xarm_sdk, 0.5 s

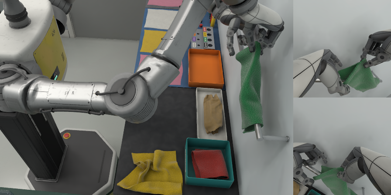R 784 -115 552, 8 -4 -100, 100 -2 9, 0, tips 17 40 134, 17 59 136, 7 49 68, -11 47 60. L 782 -53 489, 6 -87 -48, -100 -4 -5, 45, tips 12 -9 134, 16 -92 136, 7 -47 80, -11 -44 72. Base. Camera 525 -720 1036, -5 64 -77, 100 7 0
right.set_servo_cartesian([784.3, -115.4, 552.0, 175.1, 2.0, 88.8])
right.set_gripper_position(0)
right.move_thumb(16.8, 39.9, 133.9)
right.move_index(17.5, 58.8, 135.8)
right.move_middle(7.4, 48.7, 68.1)
right.move_ring(-11.1, 47.0, 60.2)
left.set_servo_cartesian([781.7, -52.8, 489.0, -174.1, -60.8, -93.0])
left.set_gripper_position(367)
left.move_thumb(11.7, -8.8, 134.2)
left.move_index(16.3, -92.2, 135.6)
left.move_middle(6.8, -47.4, 80.3)
left.move_ring(-10.8, -43.6, 71.5)
base.move(0.0, 0.0, 0.0)

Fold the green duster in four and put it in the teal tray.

right.set_servo_cartesian([784.4, -115.5, 551.7, 175.1, 2.0, 88.8])
right.move_thumb(17.8, 56.5, 128.0)
right.move_index(20.4, 41.7, 128.6)
right.move_middle(7.3, 48.7, 68.1)
right.move_ring(-11.2, 47.1, 60.2)
left.set_servo_cartesian([782.0, -68.8, 480.8, -173.9, -60.9, -93.1])
left.set_gripper_position(346)
left.move_thumb(12.0, -9.5, 134.2)
left.move_index(16.3, -90.5, 135.4)
left.move_middle(6.8, -46.9, 80.1)
left.move_ring(-10.8, -43.6, 70.9)
base.move(0.2, -0.1, 0.0)
